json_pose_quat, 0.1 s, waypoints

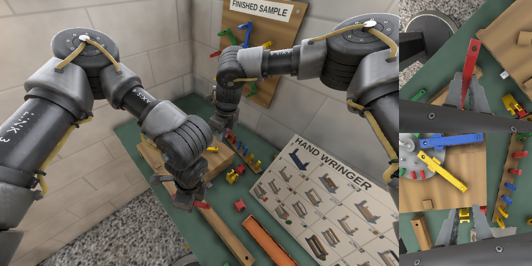R 549 -89 197, 0 0 -100, 73 -68 0, 24. L 319 27 152, 0 0 -100, 96 -28 0, 13. Base. Head 0 47. Camera 129 -1 669, 68 0 -73, 0 -100 0
{"right": {"position": [0.549, -0.089, 0.197], "rotation": [0.001, 0.916, 0.401, 0.002], "gripper": 0.024}, "left": {"position": [0.319, 0.027, 0.152], "rotation": [0.000, -0.800, -0.599, 0.000], "gripper": 0.013}, "base": [0.000, 0.000, 0.000], "head": [-0.001, 0.822]}

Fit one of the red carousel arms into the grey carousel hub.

{"right": {"position": [0.542, -0.120, 0.196], "rotation": [0.000, 0.965, 0.261, 0.001]}, "left": {"position": [0.397, 0.051, 0.166], "rotation": [-0.002, -0.580, -0.815, -0.003], "gripper": 0.000}, "base": [0.001, 0.000, -0.001], "head": [0.004, 0.821]}
